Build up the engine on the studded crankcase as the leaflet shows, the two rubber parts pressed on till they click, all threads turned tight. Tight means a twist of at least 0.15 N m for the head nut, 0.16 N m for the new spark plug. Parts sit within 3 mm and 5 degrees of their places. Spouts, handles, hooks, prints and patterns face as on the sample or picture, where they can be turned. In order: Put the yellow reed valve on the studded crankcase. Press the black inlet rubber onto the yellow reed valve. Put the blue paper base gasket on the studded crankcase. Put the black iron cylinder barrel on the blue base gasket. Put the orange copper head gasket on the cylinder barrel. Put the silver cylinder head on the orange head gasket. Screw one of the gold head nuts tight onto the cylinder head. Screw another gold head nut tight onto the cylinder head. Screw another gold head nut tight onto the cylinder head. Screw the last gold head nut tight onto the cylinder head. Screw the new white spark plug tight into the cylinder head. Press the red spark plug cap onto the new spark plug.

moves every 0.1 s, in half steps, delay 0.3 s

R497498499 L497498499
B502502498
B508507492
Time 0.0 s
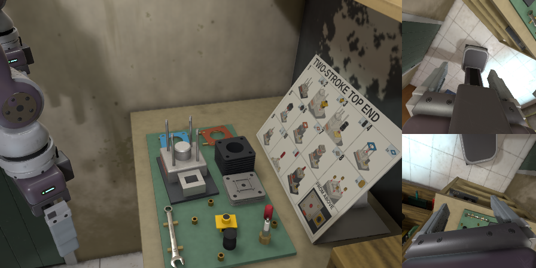C535 R445612340500600501434500575094e423492318 L405600413500600500566500425094e370489387

B516513483
B524520475
B531526468
B538531461
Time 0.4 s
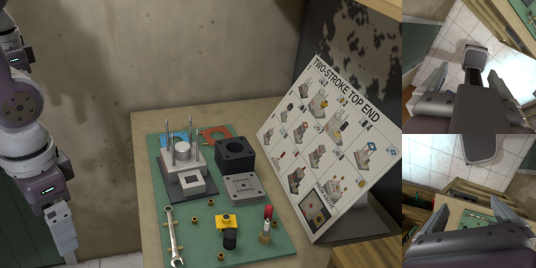C535 R446611341501600501436500576094e424492319 L406600414500600501564501424094e371488389

B544535456
L503500501 B549539451
B552541448
B554542446
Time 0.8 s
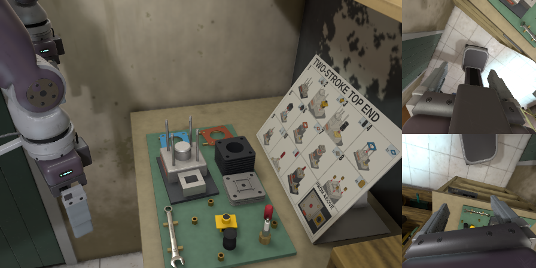C535 R450611350501600501444500583094e426492329 L419600428500600500556501417094e380488404

B554543445
R501500497 B553543446
B551540448
B548537452
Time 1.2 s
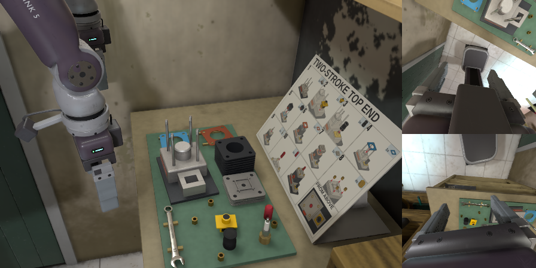C535 R460611364501600500457500590094e433492346 L441600445500600500543500410094e398489427

B543534456
B537530462
B530525469
B523519477
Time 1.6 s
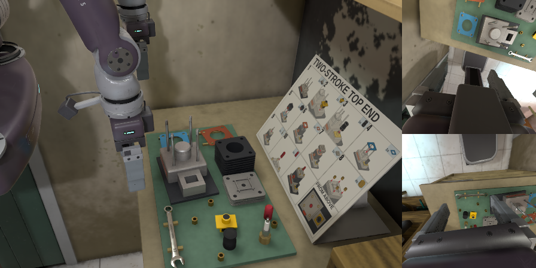C535 R472612375501600500471500596094e442492361 L465600459499600500529500404094e420489447

B515513485
B507506492
hold
hold
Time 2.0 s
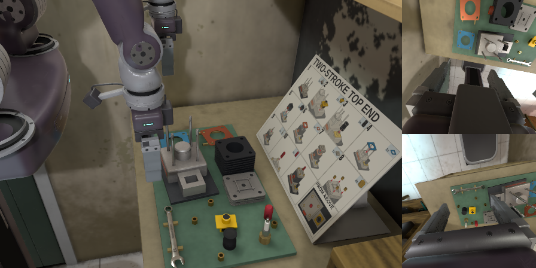C535 R479612381501600500480500598094e448492370 L479600464500600500520500402094e435488457

hold
hold
hold
hold
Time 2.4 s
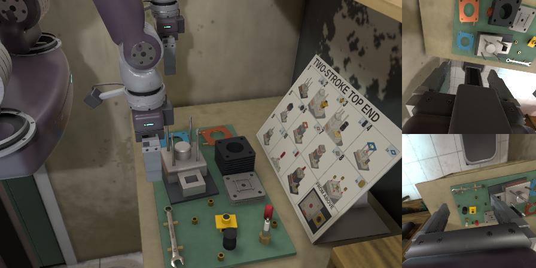C535 R479611380501600500480500598094e449492371 L480600464500600501520501402094e437488459

hold
hold
R504498500500492500497
R519502503500478500485
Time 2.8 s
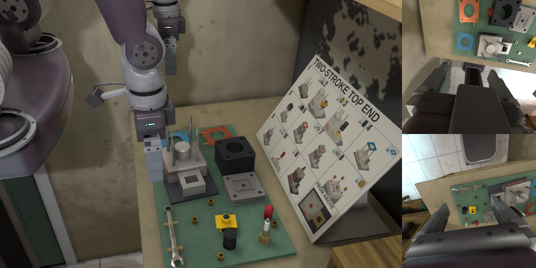C535 R480612381501600500480500598094e449492371 L481600464499600500520500402094e437489459

R542524506500456500500
R562550508500436500489
R571568509500426500500
R572574511501422497488
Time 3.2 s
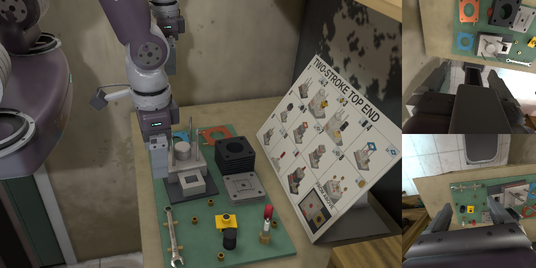C535 R482612381500600500469500595079e451493372 L480600464500600500520501402094e437489459

R571576509501424497500
R569576509501424497490
R567576508501426497500
R565576509501430497492
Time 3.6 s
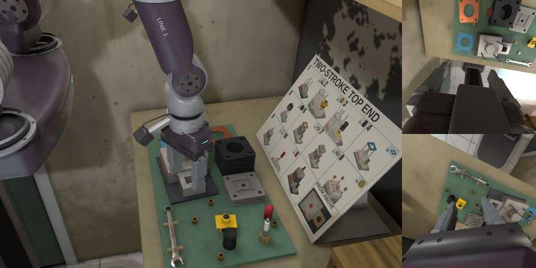C535 R498627383500600500425500566056e467505375 L481600464500600500520501402094e437488459

R560572507500438496500
R549566507500446496500
R533550506501464497500
R516536502499482498500
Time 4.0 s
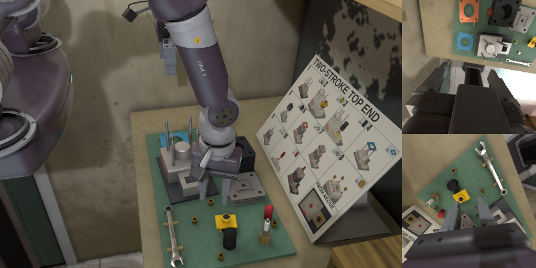C535 R512644385500600500402499519038e481522377 L480600464500600500520501402094e437488459

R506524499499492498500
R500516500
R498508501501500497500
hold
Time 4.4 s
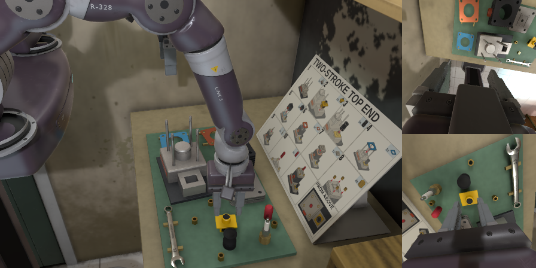C535 R518654386500600500400500496038e486534378 L480600464500600500520501402094e437488459

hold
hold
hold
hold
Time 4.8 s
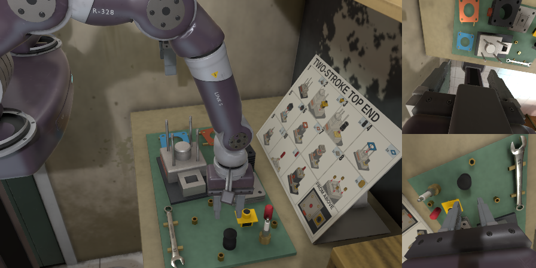C535 R518656386501600500400501496038e487536379 L480600464500600500520500402094e437488459

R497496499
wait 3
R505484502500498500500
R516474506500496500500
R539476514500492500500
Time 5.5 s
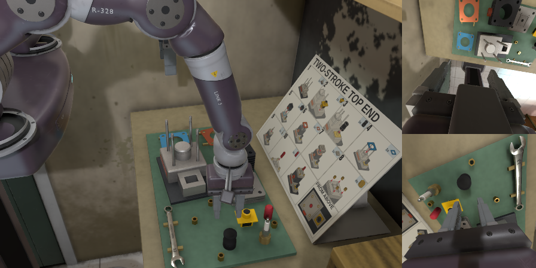C535 R518655386501600500400501496038e487536378 L480600464500600500520500402094e437488459

R554486520500488500500
R548500516500490500500
R528510510500494500500
R512514503
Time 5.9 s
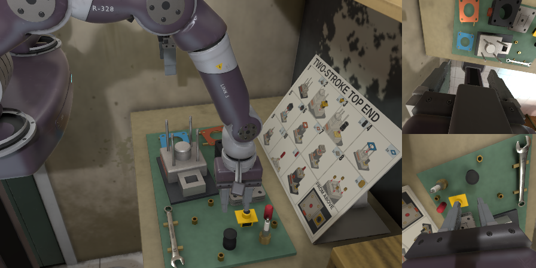C535 R524651388501600501400501491038e487535379 L480600464500600500520501402094e437488459

R501512502
R497508499
hold
hold
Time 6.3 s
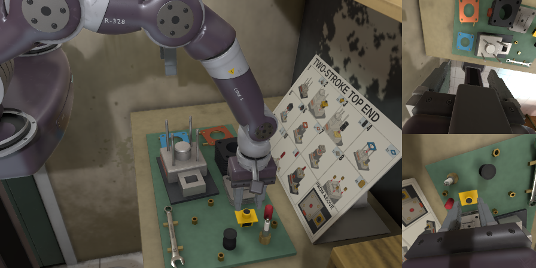C535 R530654390500600500401500487038e489540380 L481600464500600500520500402094e437488459

hold
R497506499
R497512499
R498520501
R498524501
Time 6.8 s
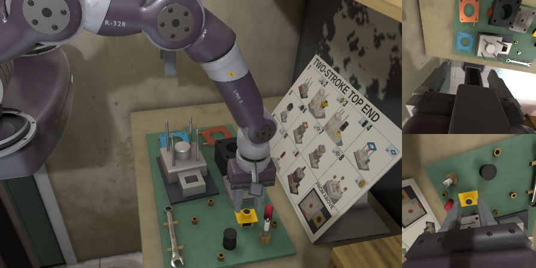C535 R530655390501600501401501488038e490541380 L480600464500600500520500402094e437488459

R498520501
R500514500
hold
hold
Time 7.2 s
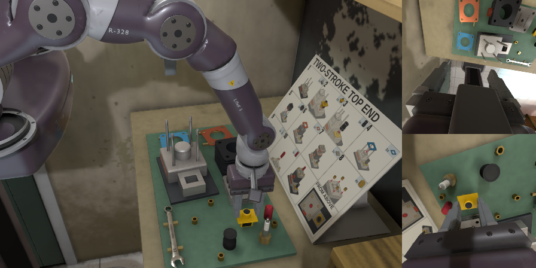C535 R530660390500600500401501488038e490545380 L480600464500600500520500402094e437488459

R497498499
R497498499500500500477
hold
hold
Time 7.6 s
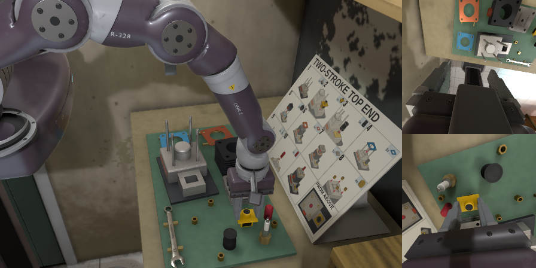C535 R530661390501600500401501488038e491546380 L480600464500600500520500402094e437488459

hold
R498486501
R498466501
R481450512500498500500
R455440537500494500500
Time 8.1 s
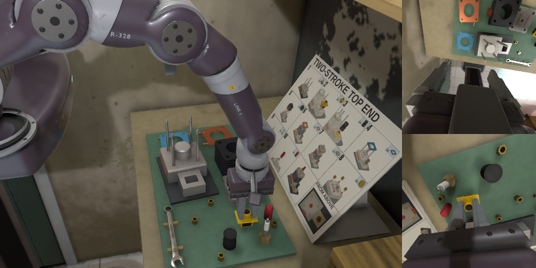C535 R530661390501600500401501488020e491546380 L480600464500600500520500402094e437488459

R431444558500490500500
R419456570500490500500
R414470574501488502500
R412478575501488502500
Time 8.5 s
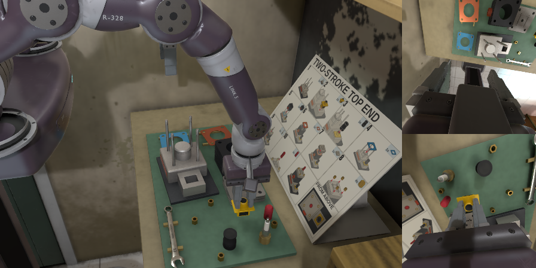C535 R526652394501600501401502486020e487537382 L481600464499600500520501402094e437488459

R416488569501488502500
R425498563501490502500
R444508546501492502500
R467516525
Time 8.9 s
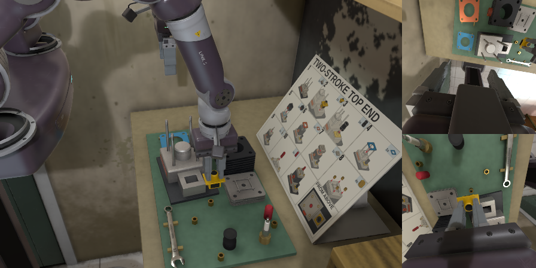C535 R509645409502600501402502478020e478527393 L480600464500600500520501402094e437488459

R486520508
R496520502
R498514501
hold
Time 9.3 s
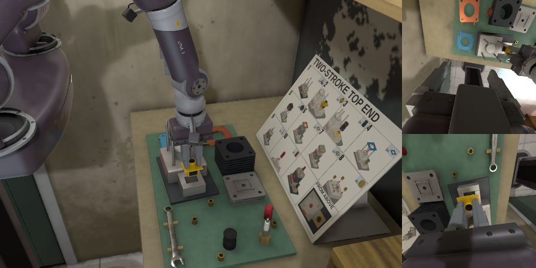C535 R497646419501600501404501473020e472526401 L480600464500600500520500402094e437488459

hold
hold
R498504496
R498510496
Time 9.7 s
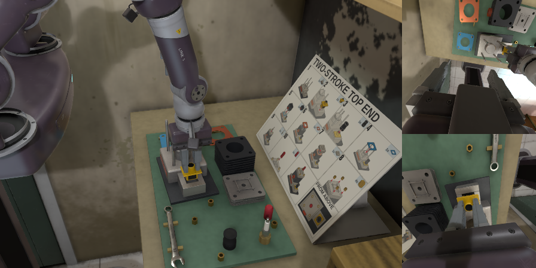C535 R497650419501600501404501473020e473529402 L480600464500600500520500402094e437488459

R499512498
R499514498
R499518498
R497522499
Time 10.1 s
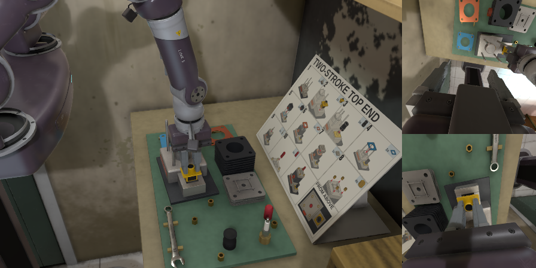C535 R497651419501600501404501472020e473530402 L480600464500600500520500402094e437488459

R498518501
R498512501
R499504498
hold
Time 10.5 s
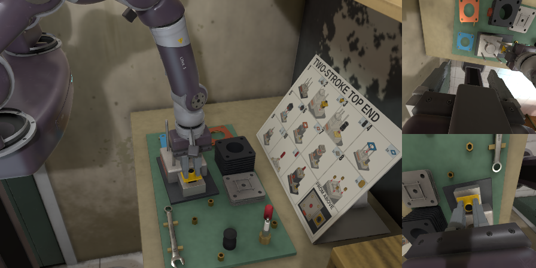C535 R497655419501600501404501472020e474534402 L480600464500600500520500402094e437488459

R497500499
hold
R497502499500500500512
hold
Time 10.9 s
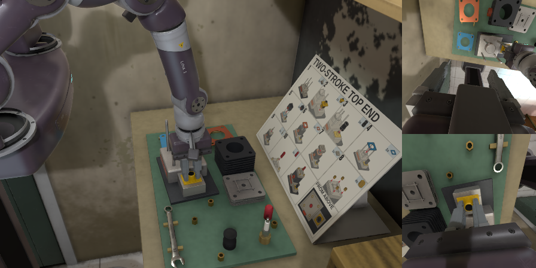C535 R497656419501600501404501472020e474535403 L480600464500600500520500402094e437488459

hold
R500498500
R500494500
R499480498
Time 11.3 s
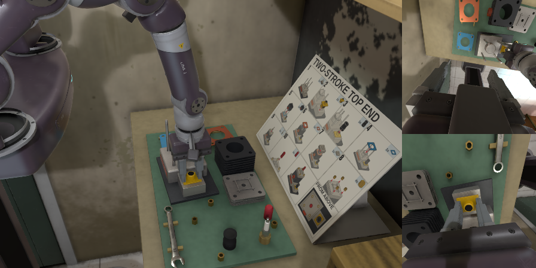C535 R497657419501600501404501472032e474535403 L480600464500600500520500402094e437488459

R499464494
R509450476500504500503
R521444452500508500505
R533458429500512500500
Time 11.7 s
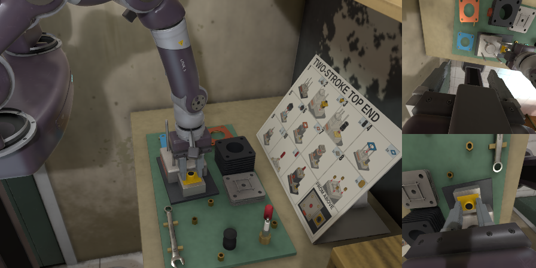C535 R497654419501600501404501472032e474534403 L480600464500600500520500402094e437488459

R540480415500514500503
R543496408500514500500
R545504407498514501504
R543510408497516499500
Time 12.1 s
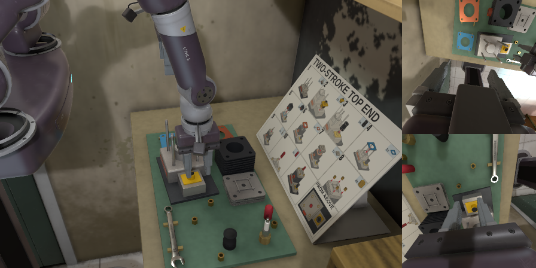C535 R502645408501600501402501479040e475525395 L480600464500600500520500402094e437488459

R542516410497516499500
R538522416497514499500
R535526424499510498500
R524526449499508498500
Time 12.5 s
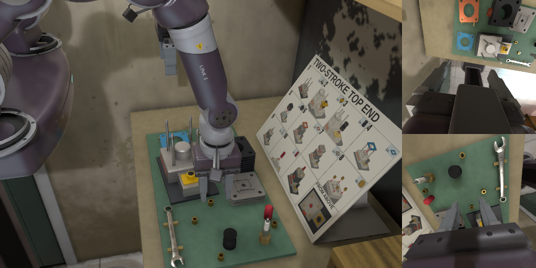C535 R512646388501600501401501490044e481526381 L480600464500600500520500402094e437488459

R512524471500504500503
R504520489
R501516497
R498508501497502499500
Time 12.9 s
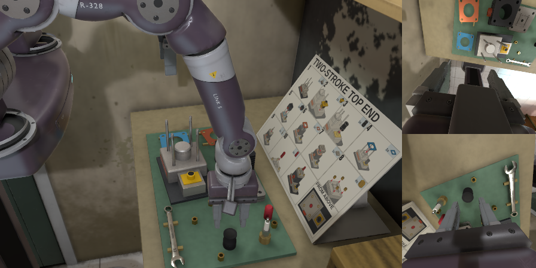C535 R519652375501600501400501497044e486532371 L480600464500600500520501402094e437488459

hold
hold
hold
R497500499
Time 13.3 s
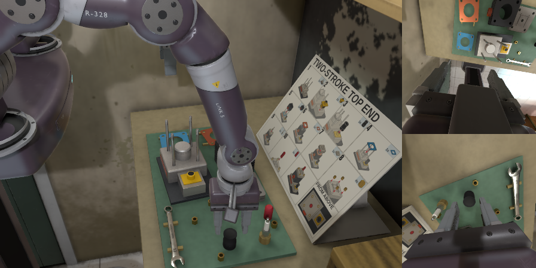C535 R519655374501600500400501498047e488535370 L480600464500600500520500402094e437488459

hold
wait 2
R498504501
R498514501
R498522501
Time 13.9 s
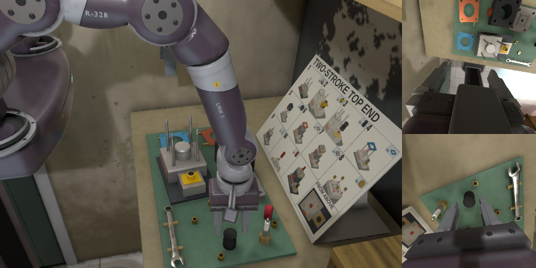C535 R519655374501600500400501498047e488535370 L480600464500600500520501402094e437488459

R498526501
R496530502
R498528501
R497522499
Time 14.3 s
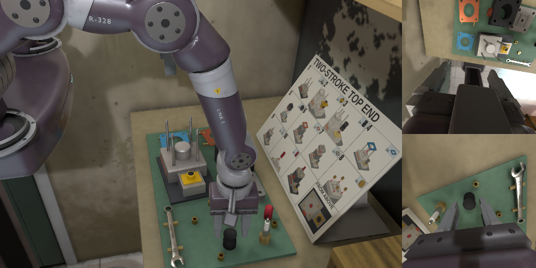C535 R519659374501600500400501498047e489538371 L480600464500600500520501402094e437488459

R500514500
R498506501
hold
hold
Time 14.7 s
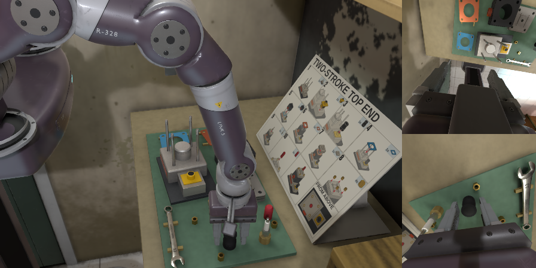C535 R519664374501600500400501498047e490543371 L480600464500600500520501402094e437488459

hold
R497498499502500499481
hold
hold
R498500501
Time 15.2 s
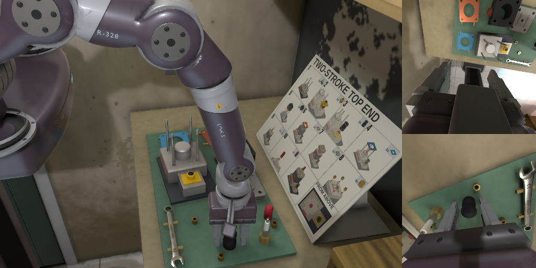C535 R519665374501600500400501498047e490544371 L480600464500600500520501402094e437488459

hold
hold
R498488501
R498470501
